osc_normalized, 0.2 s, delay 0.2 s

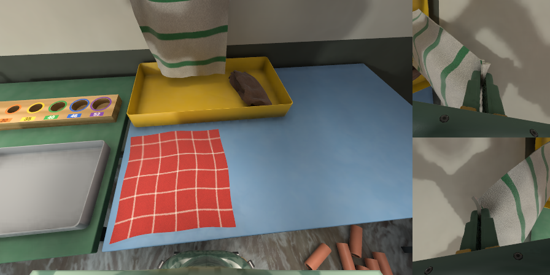R 701 -42 1281, 71 27 -65, -66 -7 -75, 3. L 685 183 1254, 75 -16 -64, 65 6 75, 6. Base. Camera 210 0 1204, 57 0 -82, 0 -100 0

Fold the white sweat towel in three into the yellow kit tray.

[-0.084, -0.010, -0.158, -0.001, 0.114, -0.007, 1.00, -0.082, -0.006, -0.161, -0.006, 0.114, 0.004, 0.92, 0.000, 0.000, 0.000]
